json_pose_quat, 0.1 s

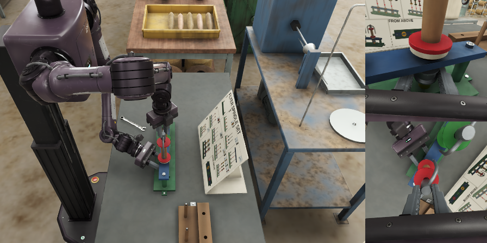R 383 -104 269, 0 0 -100, 79 61 0, 20. L 384 -104 56, 88 -40 -24, -42 -91 0, 38. Base. Camera 424 -877 1124, 3 70 -72, 100 -3 2
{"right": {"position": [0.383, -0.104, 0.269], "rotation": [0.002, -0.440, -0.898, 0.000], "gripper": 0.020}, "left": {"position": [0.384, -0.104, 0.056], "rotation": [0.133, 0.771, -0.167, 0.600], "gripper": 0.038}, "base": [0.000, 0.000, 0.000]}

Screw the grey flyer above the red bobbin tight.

{"right": {"position": [0.383, -0.105, 0.269], "rotation": [0.002, -0.627, -0.779, -0.001], "gripper": 0.000}, "left": {"rotation": [0.132, 0.771, -0.166, 0.600], "gripper": 0.000}}
